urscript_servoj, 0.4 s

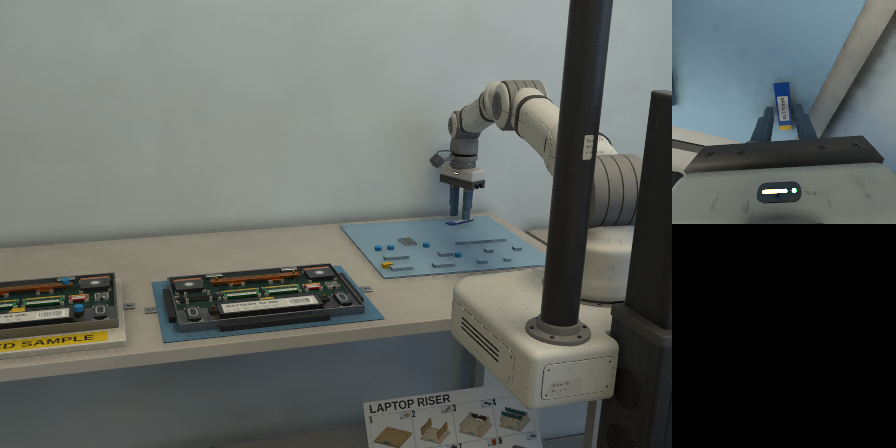R joints 9 74 38 0 68 -120, 803 -112 851, 0 0 -100, 93 37 0, 30. Torso joints 537. Base. Camera -994 756 1430, 91 -28 -30, -28 -96 1
servoj([0.1508, 1.2958, 0.6626, 0.0022, 1.1873, -2.1016])
rq_move(186)
set_torso([0.537])
set_base([0.000, 0.000, 0.0000])

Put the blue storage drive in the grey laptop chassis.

servoj([0.1507, 1.3232, 0.6454, 0.0022, 1.1773, -2.1014])
